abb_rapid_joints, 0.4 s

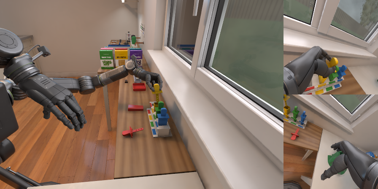R joints 131 12 -82 101 -94 98 -91, 434 46 262, 0 0 -100, 100 0 0, 96, tips 15 -12 123, 21 106 124, 4 106 125, -13 107 122, -28 104 102. L joints 63 55 -17 62 103 -57 16, 659 447 190, 36 -83 -43, -93 -32 -17, 9, tips 16 -31 124, 15 -64 125, 7 -45 63, -10 -43 56, -22 -42 51. Torso joints 184. Camera 723 -244 539, -17 86 -49, 98 21 2
T_ROB_R: MoveAbsJ [131.0,11.7,-81.7,100.9,-93.7,98.1,-91.3], vmax, fine, tool0;
T_ROB_R: g_MoveTo 96.0;
T_ROB_R: Set_thumb [14.9,-12.0,123.1];
T_ROB_R: Set_index [21.1,105.6,124.2];
T_ROB_R: Set_middle [3.9,106.3,125.3];
T_ROB_R: Set_ring [-12.5,106.7,121.6];
T_ROB_R: Set_little [-28.1,104.3,102.2];
T_ROB_L: MoveAbsJ [62.9,55.3,-16.8,61.6,103.5,-57.3,15.9], vmax, fine, tool0;
T_ROB_L: g_MoveTo 8.9;
T_ROB_L: Set_thumb [15.6,-30.6,124.3];
T_ROB_L: Set_index [15.2,-64.3,125.4];
T_ROB_L: Set_middle [6.7,-44.6,62.6];
T_ROB_L: Set_ring [-10.4,-43.3,55.7];
T_ROB_L: Set_little [-22.0,-42.0,50.9];
Set_torso [184.3];

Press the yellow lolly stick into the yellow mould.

T_ROB_R: MoveAbsJ [131.0,11.6,-81.7,100.8,-93.7,98.0,-91.4], vmax, fine, tool0;
T_ROB_L: MoveAbsJ [62.5,53.9,-16.1,59.2,104.5,-58.4,11.4], vmax, fine, tool0;
T_ROB_L: g_MoveTo 0.0;
T_ROB_L: Set_thumb [16.3,-46.9,118.9];
T_ROB_L: Set_index [17.7,-46.8,120.4];
T_ROB_L: Set_middle [6.7,-44.7,62.5];
T_ROB_L: Set_ring [-10.7,-43.6,55.4];
T_ROB_L: Set_little [-21.4,-41.3,51.1];
